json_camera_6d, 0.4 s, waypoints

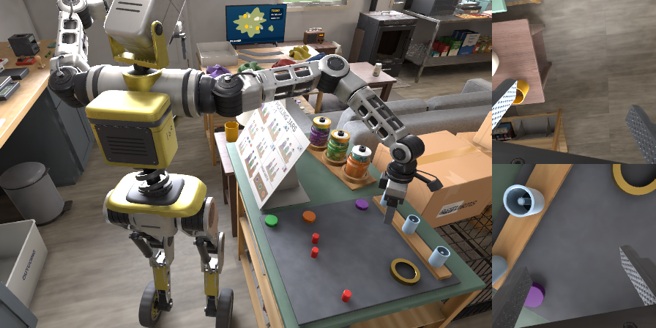R 426 133 845, 9 81 57, -50 54 -68, 89. L -305 -437 1154, -1 78 62, -99 -7 8, 110. Base. Camera 1530, 1 -78 -62
{"right": {"position": [0.426, 0.133, 0.845], "rotation": [0.859, 0.225, -0.459, -0.503, 0.535, -0.678], "gripper": 0.089}, "left": {"position": [-0.305, -0.437, 1.154], "rotation": [-0.109, 0.616, -0.780, -0.994, -0.073, 0.082], "gripper": 0.110}, "base": [0.000, 0.000, 0.000]}

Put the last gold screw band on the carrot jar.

{"right": {"position": [0.443, 0.226, 0.790], "rotation": [0.989, -0.131, -0.071, 0.026, 0.617, -0.786], "gripper": 0.089}, "left": {"position": [-0.305, -0.437, 1.154], "rotation": [-0.109, 0.616, -0.780, -0.994, -0.073, 0.081], "gripper": 0.110}, "base": [0.000, 0.000, 0.000]}
